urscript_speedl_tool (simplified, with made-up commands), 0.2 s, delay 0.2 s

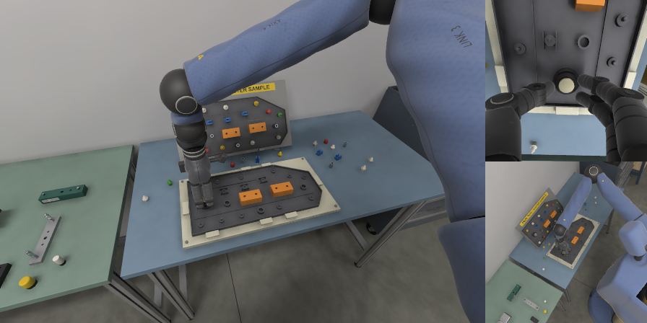R -127 547 423, 1 100 -1, 24 -1 -97, 33, tips 0 -29 177, 15 27 178, -15 27 178. Head -2 43. Camera 595, 0 68 73, 100 0 0

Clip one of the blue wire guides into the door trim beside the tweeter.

speedl(in_tool([0.073, -0.013, -0.041, 0.00, 0.02, -0.06]), a=5)
rq_move(209)
set_thumb([0.000, -0.004, -0.003])
set_index([0.000, 0.008, 0.000])
set_middle([0.000, 0.007, 0.000])
set_head([0.00, 0.00])
